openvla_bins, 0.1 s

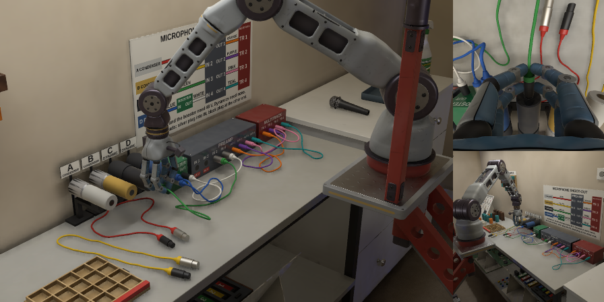R -180 95 1633, 1 91 41, -60 33 -73, 2, tips 18 -7 146, 18 10 146, -18 14 147, -18 -14 146. Base. Camera 866, 0 -91 -41

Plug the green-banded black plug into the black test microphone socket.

126 127 129 128 128 128 0 128 128 128 128 128 128 128 128 128 128 128 128 128 128 128
